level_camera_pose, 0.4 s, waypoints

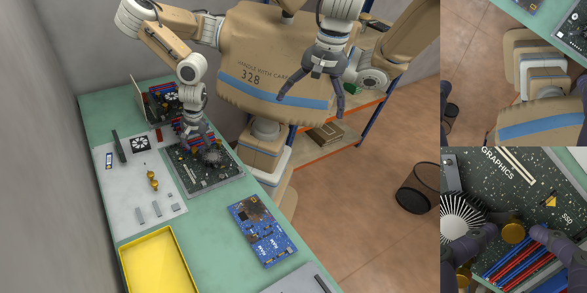R -70 654 637, -1 100 0, -94 -1 35, 32, tips 0 -25 146, 0 24 146. L 232 367 518, 0 100 0, -89 0 45, 126, tips 0 75 146, 0 -74 147. Base. Camera 719, 2 71 71, 100 -3 0
R483663409499600500406499535032t500500500i500500500 L558592380500600500411500545126t500500500i500500500 B500500500

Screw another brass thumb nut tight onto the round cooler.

R483663409499600500415500448025t500506500i500495500
